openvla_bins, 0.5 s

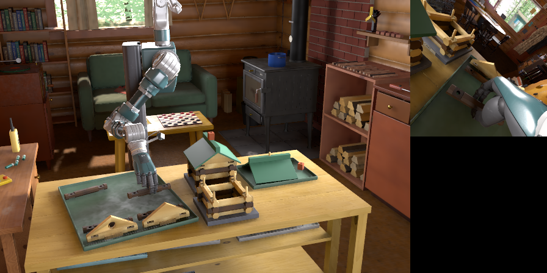R -207 198 1696, 3 94 33, 44 29 -85, 17, tips 15 31 124, 24 63 126, 6 63 125, -10 40 62, -21 40 56. Base. Camera 810, -2 -94 -34

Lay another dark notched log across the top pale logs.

149 111 99 128 132 129 6 128 128 128 128 128 128 128 128 128 128 129 125 128 128 126 128 128 128
